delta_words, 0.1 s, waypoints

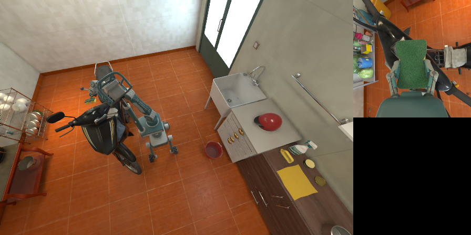R -913 1076 786, -53 72 -45, -25 37 89, 46. Base. Camera 1493, 0 88 47, 100 0 0

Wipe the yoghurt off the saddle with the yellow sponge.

R left 21 down 55 near 18 tipnear 1 cw 2 tipright 1 close 1 B501500500
